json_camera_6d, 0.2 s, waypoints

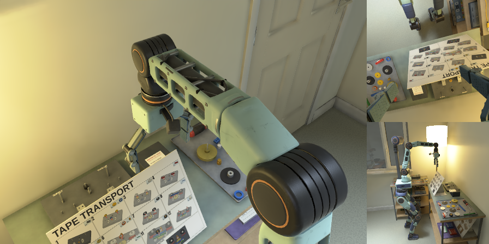R -54 77 836, 0 71 70, -76 45 -46, 138. Base. Camera 1056, 0 -72 -70
{"arm": {"position": [-0.054, 0.077, 0.836], "rotation": [0.646, 0.535, -0.545, -0.764, 0.451, -0.462], "gripper": 0.138}, "base": [0.000, 0.000, 0.000]}

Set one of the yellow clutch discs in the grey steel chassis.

{"arm": {"position": [-0.055, 0.076, 0.839], "rotation": [0.646, 0.532, -0.548, -0.764, 0.450, -0.462], "gripper": 0.138}, "base": [0.041, -0.008, 0.000]}
